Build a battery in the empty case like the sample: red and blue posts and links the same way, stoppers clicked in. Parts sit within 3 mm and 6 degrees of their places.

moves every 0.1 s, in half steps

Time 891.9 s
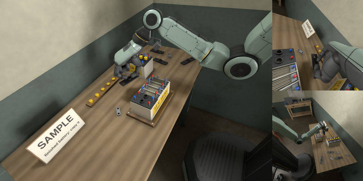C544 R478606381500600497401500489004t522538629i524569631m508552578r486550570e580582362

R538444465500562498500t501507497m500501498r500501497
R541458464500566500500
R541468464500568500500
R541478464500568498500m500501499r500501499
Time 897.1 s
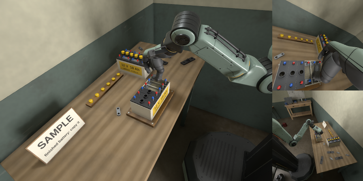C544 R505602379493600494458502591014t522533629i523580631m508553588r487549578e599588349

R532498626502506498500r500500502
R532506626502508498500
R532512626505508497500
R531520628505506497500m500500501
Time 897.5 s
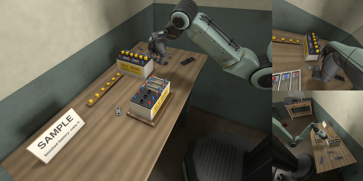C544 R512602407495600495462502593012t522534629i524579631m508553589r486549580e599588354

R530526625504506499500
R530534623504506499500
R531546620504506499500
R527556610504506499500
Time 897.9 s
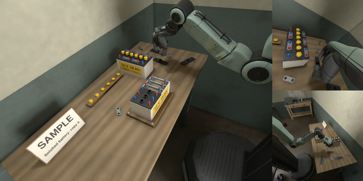C544 R519610434496600497466502594012t522534629i524579631m508553590r486549580e597587360

R521568591504506499500
R514568565504504499500
R509556535
R504538511
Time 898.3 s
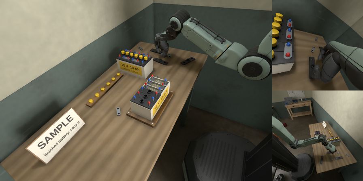C544 R523623449497600498469501595012t522534629i524579631m508553590r486549580e597586363

R500520500
hold
hold
hold
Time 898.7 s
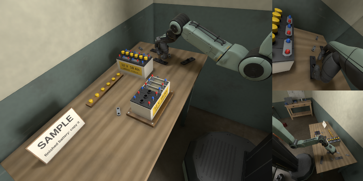C544 R523626449497600499469500595012t522534629i524579631m508553590r486549580e597587363

hold
R500508500500502500500
R500516498
R500522498
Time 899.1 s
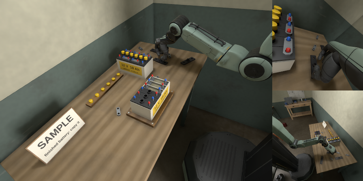C544 R523628449497600499470500595012t522534629i524579631m508553590r486549580e598587362

R500522500
R500520500
R500514500
R500508500
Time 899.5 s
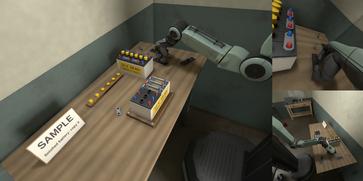C544 R523632449497600499470500595012t522534629i524579631m508553590r486549580e598587362

R500502500
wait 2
Rt500501500i500498500
Rt500504500i500495500
Ri500495500
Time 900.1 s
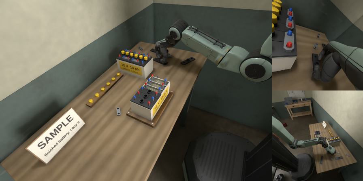C544 R523632449497600499470500595010t522536629i524577631m508553590r486549580e598587362

Ri501495500
Rt500502500i501495500
Ri501495500
Rt500502500i500495500
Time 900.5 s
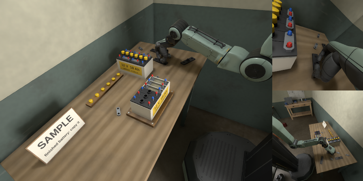C544 R523632449497600499470500595004t522539629i524571631m508553590r486549580e598587362

Rt500499499i500498499m500500499
Rt500502497i500497497m500500497r500500498
Rm500499496r500500496
R500498500t501506498i501496498m500500496
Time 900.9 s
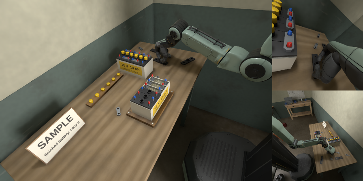C544 R523632449497600499470500595004t522538628i524570630m508552587r486549578e598587362

R500480500i501495499m500500496r500500496
R500456498t500504499i500497499m500500496r500500497
R497426493m500500496r500500497
R495404485i501496498r500501498
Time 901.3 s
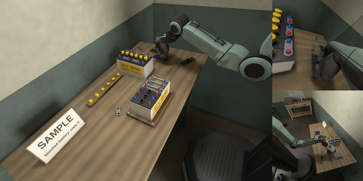C544 R522623448496600499470500595004t522538629i524570631m508552582r487549573e597587363

R489398457500498498500m500501498r500501498
R482408422500494498500t501505498i501495498m500501498r500501498
R476428396498492500500i501494498m500501497r500501497
R473450383498492500500t501506498i501494497m500501497r500501497
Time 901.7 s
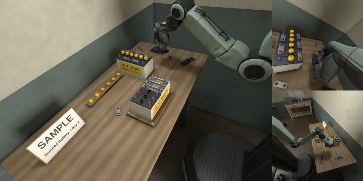C544 R519603433496600500467499594004t522538629i524570631m508554579r486550570e596587360

R472466377498492498500t501507497i501493496
R471478373498492498500m500500498r500501498
R469488370498492500500
R469496370498492500500t501507497i501494497
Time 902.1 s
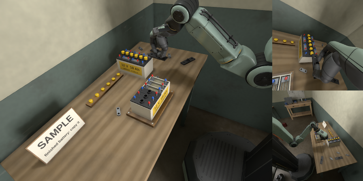C544 R513597406497600500462499592005t522538629i524570631m508554576r486551568e597588354

R472504369496492499500
R471510371496492499500
R473516381498492500500
R475522398498494500500
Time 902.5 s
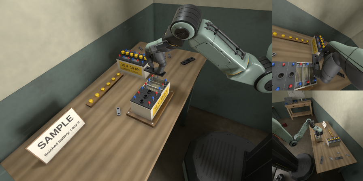C544 R506599379497600500457499590005t522538629i524570631m508554576r486552567e598588349

R483524429498494500500
R491522459
R496514481
R499506494t500505498i501495498
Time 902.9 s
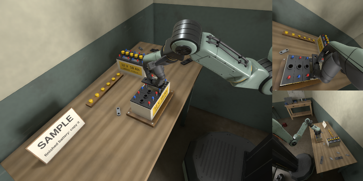C544 R504603369497600500455499589005t522538629i524570631m508554576r486552567e598588347

Rt500503498i501497498m500500501r500500501
Rm500499503r500499503
R500500500498500500500
Rm500500503r500499503
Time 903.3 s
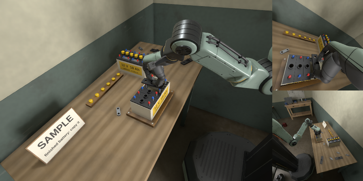C544 R504604368498600499455500589004t522538629i525570631m508553578r486551570e598588347

hold
hold
R500500500500500502500
R500502502497500503500
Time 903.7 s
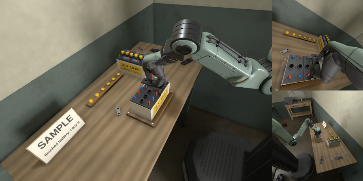C544 R504604368497600498454500589005t522538629i525570631m508553580r486550571e599588347

R502504502497500505500
R502504502497502505500
R502506500497502503500
R500508500500500502500
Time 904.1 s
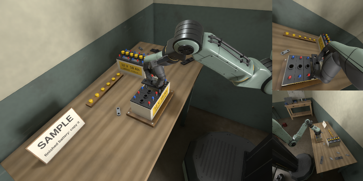C544 R504605369494600496455501589005t522538629i525570631m508553580r486550571e601588347

R500510500
R500510500
R500512502
R502512502
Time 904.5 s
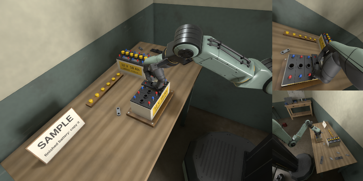C544 R504607369493600496455500589005t522538629i525570631m508553580r486550571e602588347

R502510500
R500510500
R500512500
R500514500
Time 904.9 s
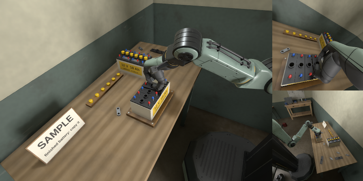C544 R504610369493600496455500589005t522538628i525570631m508553580r486550571e604588347

R500512500
R500510500
R500506500
hold
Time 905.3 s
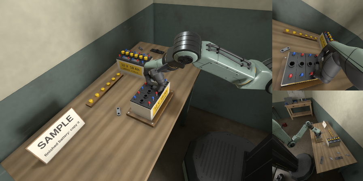C544 R504612369493600496455500589005t522538628i525570630m508553580r486550571e604589347

R500502500
hold
Rt501504499m500499501
Rt500502500i500498500
R500500500498500502500t499500500i500499500m500501500
Rt500499500i500501500m500501499
hold
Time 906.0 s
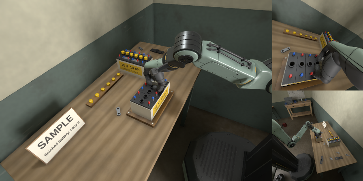C544 R504612369492600495455501589006t522537629i525570630m508554580r486550571e605589348

Rt500498500i500502500
Rt500498500i500503500
Rt500497500i499504500
R502490502i499505500
R502474502t500497500i498509500m500499504r500499503
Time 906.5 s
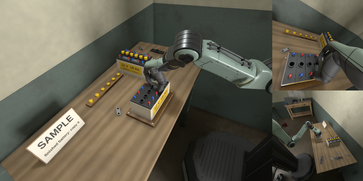C544 R504610369493600495455501589011t522534629i524575630m508554580r486550572e605589347

R503462521t500499500i498508500m500499506r500499505
R507460551i499504500m500500507r500499506
R511466580t500501500i500499500m500500505r500499505
R515476606502502498500m499500503
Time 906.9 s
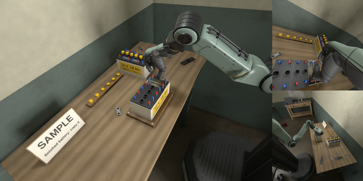C544 R506602382493600495455501589014t522533629i523580630m508553588r487548579e602588349

R518486621m499500502
R518492623502502498500
R520498623m500500501
R519504625502502498500
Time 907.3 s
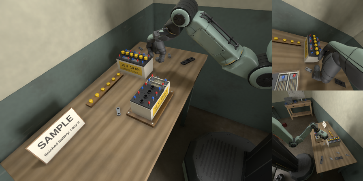C544 R510601409494600495456501590013t522534629i523579630m508553589r487548579e599588354

R517508625
R518514623504502499500
R518516623
R518520623502502498500
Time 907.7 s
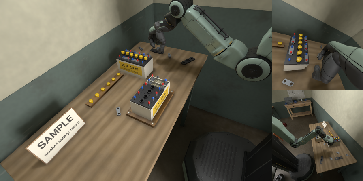C544 R514604436495600496456501590013t522534629i523579630m508552589r487548579e594586362

R518524623502502498500
R518530621504502499500
R519536619
R518544615
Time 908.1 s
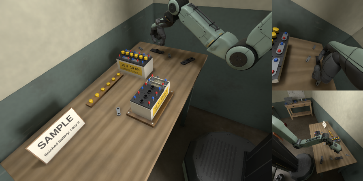C544 R519611462496600497457501590013t522534629i523579630m508552589r487548579e590583374

R514554603502502498500
R510562584
R506558557
R504546528504500501500
